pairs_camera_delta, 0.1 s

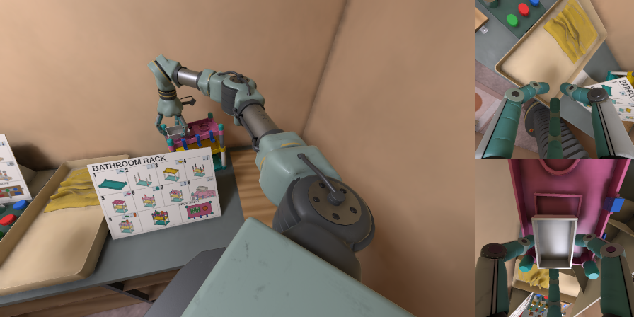R -269 -121 714, -11 70 71, 2 72 -70, 65, tips 0 -41 146, 36 20 146, -35 18 147. L -672 146 366, -3 32 95, 8 -94 33, 21, tips 0 19 146, 16 -9 147, -16 -9 147. Base. Head -56 43. Camera 673, 0 -72 -69

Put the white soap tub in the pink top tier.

R: position x=+4 y=+3 z=+1 rotation rx=-0.1 ry=-0.2 rz=+0.1 grip=-15 thumb thumb_x=+0 thumb_y=+9 thumb_z=-2 index index_x=-9 index_y=-10 index_z=-3 middle middle_x=+5 middle_y=-3 middle_z=-1 | L: position x=+0 y=+0 z=+0 grip=+1 thumb thumb_x=+0 thumb_y=+0 thumb_z=+0 index index_x=+0 index_y=+0 index_z=+0 middle middle_x=+0 middle_y=+0 middle_z=+0 | base forward=+0 left=+0 turn_left=+0.0
